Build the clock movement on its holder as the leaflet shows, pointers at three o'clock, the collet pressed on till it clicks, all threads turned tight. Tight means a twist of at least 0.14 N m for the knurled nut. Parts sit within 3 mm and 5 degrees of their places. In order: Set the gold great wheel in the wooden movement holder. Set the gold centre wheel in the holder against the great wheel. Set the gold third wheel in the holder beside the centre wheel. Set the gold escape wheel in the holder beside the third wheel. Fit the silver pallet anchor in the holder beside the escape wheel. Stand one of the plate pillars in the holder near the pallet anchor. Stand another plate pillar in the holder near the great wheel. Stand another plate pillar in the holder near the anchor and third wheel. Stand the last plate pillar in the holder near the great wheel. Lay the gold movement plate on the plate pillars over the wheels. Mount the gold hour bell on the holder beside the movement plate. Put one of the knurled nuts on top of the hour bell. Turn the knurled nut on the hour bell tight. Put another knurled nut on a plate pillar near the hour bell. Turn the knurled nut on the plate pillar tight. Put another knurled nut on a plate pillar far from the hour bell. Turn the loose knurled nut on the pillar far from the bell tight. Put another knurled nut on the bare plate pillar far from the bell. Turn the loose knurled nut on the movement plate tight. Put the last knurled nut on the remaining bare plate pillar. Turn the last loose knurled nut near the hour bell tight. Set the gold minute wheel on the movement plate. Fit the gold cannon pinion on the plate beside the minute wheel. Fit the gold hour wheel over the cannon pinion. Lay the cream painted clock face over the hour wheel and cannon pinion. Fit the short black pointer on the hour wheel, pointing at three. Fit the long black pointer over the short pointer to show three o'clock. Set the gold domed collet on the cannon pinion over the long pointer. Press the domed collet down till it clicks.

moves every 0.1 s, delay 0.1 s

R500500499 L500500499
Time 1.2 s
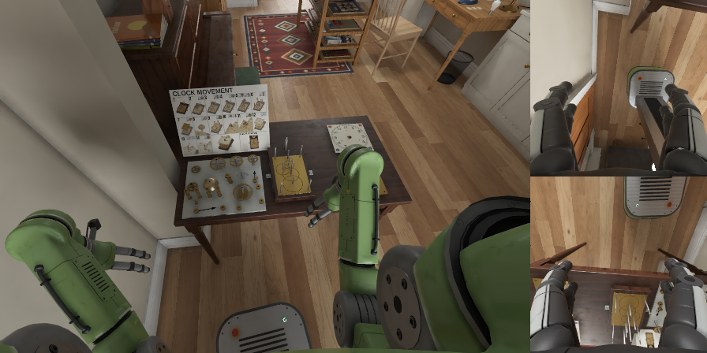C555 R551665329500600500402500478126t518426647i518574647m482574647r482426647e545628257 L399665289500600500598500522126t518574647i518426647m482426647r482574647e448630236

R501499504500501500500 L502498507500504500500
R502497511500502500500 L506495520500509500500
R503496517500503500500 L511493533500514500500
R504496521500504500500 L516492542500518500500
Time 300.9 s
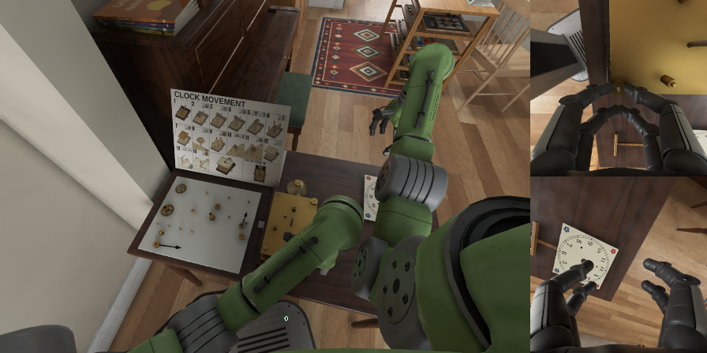C555 R594637380500600500478500598069t518457646i518543647m482543647r482457647e566593310 L531660293500600500528500596013t519514645i518485646m482496646r482505646e472622251

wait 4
L499498499
hold
hold
L498498497500519500500e500498499
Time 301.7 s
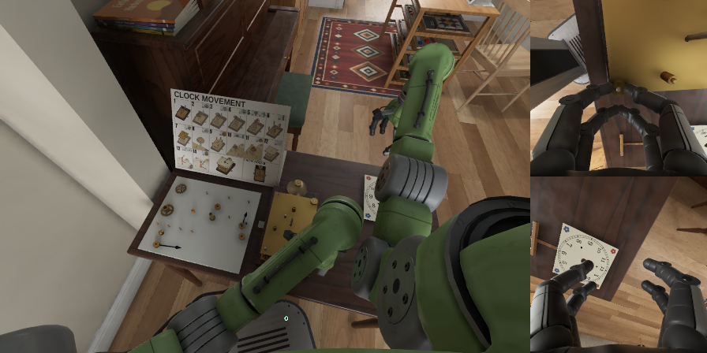C555 R594637380500600500478500598069t518457646i518543647m482543647r482457647e566593310 L531660293500600500531500595013t519514645i518485646m482496646r482505646e471623251

L496498494500539500500
L495498493501546500500
L494498494501546500500
L493498495500546500500
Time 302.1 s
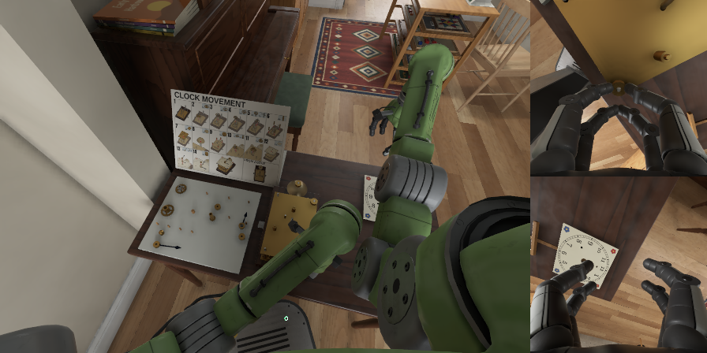C555 R594637380500600500478500598069t518457646i518543647m482543647r482457647e566593310 L530660291500600500575500566013t519514645i518485646m482496646r482505646e470624250

L493498497500543500500
L495498498500527500500
L498498499501510500500
hold
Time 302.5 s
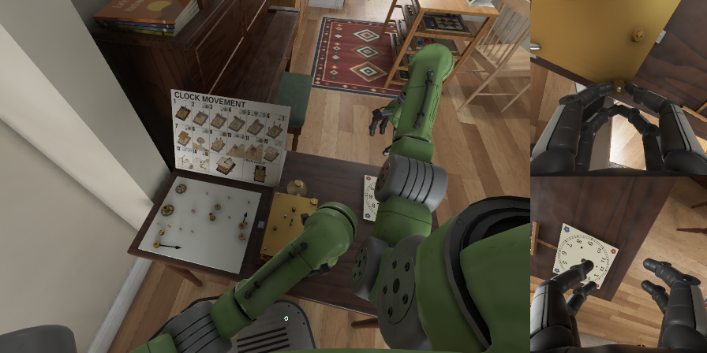C555 R594637380500600500478500598069t518457646i518543647m482543647r482457647e566593310 L528660290500600500598500522013t519514645i518485646m482496646r482505646e469626249

hold
L498498499500507500500
L497498499500513500500
L497498499501516500500
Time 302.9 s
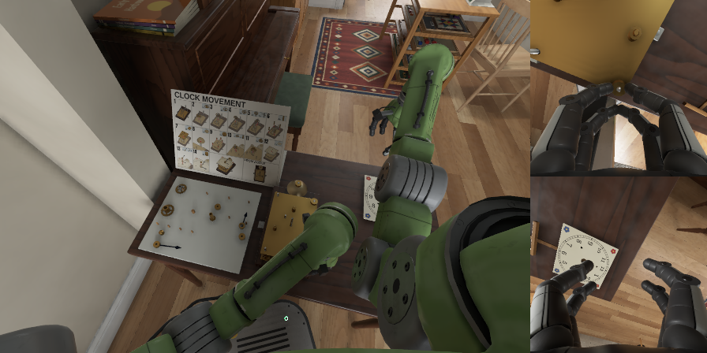C555 R594637380500600500478500598069t518457646i518543647m482543647r482457647e566593310 L527660290500600500599500515013t519514645i518485646m482496646r482505646e468626249

L497498499501516500500
L496498499500516500500
L496498500500517500500
L497498500501517500500
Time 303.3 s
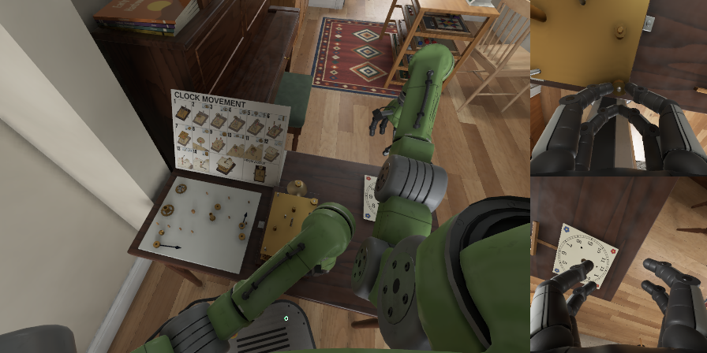C555 R594637380500600500478500598069t518457646i518543647m482543647r482457647e566593310 L526660290500600499600500491013t520515645i518485646m482496646r482505646e468626249

L497498500501515500500i501544469
L498498499500510500500i501544469
Li501544469
L499498499i502544469
